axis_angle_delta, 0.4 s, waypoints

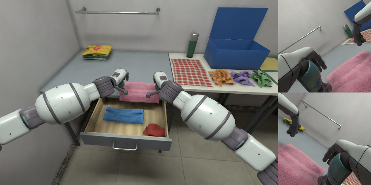R 904 -50 853, 51 6 -86, 85 11 51, 50, tips 21 22 153, 30 93 154, 6 93 154. L 912 154 857, 51 -7 -86, -84 13 -52, 50, tips 21 -23 153, 30 -93 155, 6 -93 155. Base. Head 5 40. Camera 232 7 1362, 76 6 -64, 8 -100 0

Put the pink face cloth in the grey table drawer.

right position: 0.0 0.0 0.4; rotation: 0.08 -1.00 0.00 0.5; gripper: 5.1; thumb: 0.0 0.0 0.0; index: 0.0 0.0 0.0; middle: 0.0 0.0 0.0
left position: -0.1 0.0 0.3; rotation: -0.05 -1.00 -0.03 0.8; gripper: 5.0; thumb: 0.0 0.1 0.0; middle: 0.0 0.0 0.0
base: 0.0 0.0 0.0
head: 0.0 -0.1
